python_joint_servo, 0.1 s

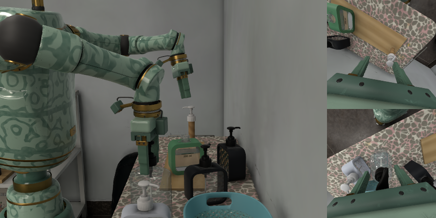R joints 116 63 -125 112 114 -81 81, 440 -327 919, 1 1 -100, 19 98 2, 70. L joints 81 59 -72 105 111 -97 89, 513 279 968, 19 -18 -97, -23 95 -22, 66. Torso joints 313. Base. Camera 553 -1241 1260, -8 97 -22, 100 8 -3
right.servo_j([2.027, 1.094, -2.177, 1.962, 1.994, -1.421, 1.422])
right.gripper.move(0.070)
left.servo_j([1.409, 1.034, -1.249, 1.840, 1.946, -1.686, 1.545])
left.gripper.move(0.066)
torso.move(0.313)
base.move(0.000, 0.000, 0.000)

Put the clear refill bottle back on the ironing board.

right.servo_j([2.087, 1.106, -2.166, 1.977, 2.063, -1.490, 1.439])
left.servo_j([1.479, 0.975, -1.321, 1.732, 2.010, -1.814, 1.686])
torso.move(0.314)
